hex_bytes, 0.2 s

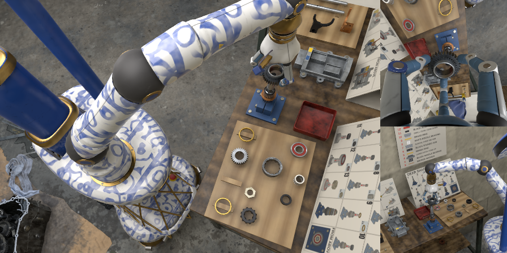R 148 678 447, 5 100 -1, -33 3 94, 61, tips 0 -38 146, 34 20 146, -33 20 146. Base. Camera 919, -12 91 40, 99 13 0

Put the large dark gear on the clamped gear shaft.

7CA8968387D18837F4ACE800800800800800800800800800800800800
